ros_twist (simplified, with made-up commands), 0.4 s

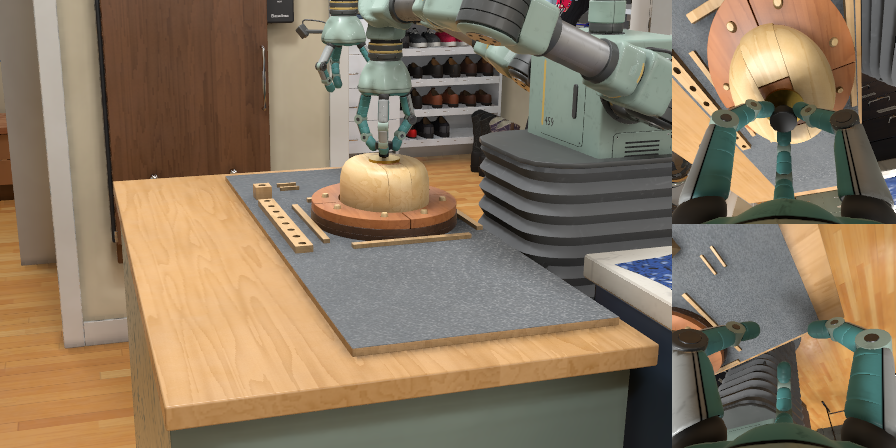R 424 -359 201, 0 0 -100, -86 -51 0, 59, tips 0 -38 139, 33 19 139, -33 19 139. L 453 3 149, 0 1 -100, -99 -15 0, 26, tips 0 20 146, 18 -11 146, -19 -11 146. Base. Camera 975 1565 479, -26 -93 -28, -96 27 0

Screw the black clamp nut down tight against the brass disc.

right_twist: {linear: {x: 0.000, y: 0.000, z: 0.000}, angular: {x: 0.00, y: 0.00, z: 0.00}}
right_gripper: {position: 0.059}
right_thumb: {thumb_x: 0.000, thumb_y: 0.000, thumb_z: 0.000}
right_index: {index_x: 0.000, index_y: 0.000, index_z: 0.000}
right_middle: {middle_x: 0.000, middle_y: 0.000, middle_z: 0.000}
left_twist: {linear: {x: -0.001, y: 0.001, z: 0.000}, angular: {x: 0.00, y: 0.00, z: -0.02}}
left_gripper: {position: 0.030}
left_thumb: {thumb_x: 0.000, thumb_y: 0.042, thumb_z: 0.016}
left_index: {index_x: 0.050, index_y: -0.027, index_z: 0.024}
left_middle: {middle_x: -0.047, middle_y: -0.027, middle_z: 0.022}
cmd_vel: {linear: {x: 0.000, y: 0.000}, angular: {z: 0.000}}
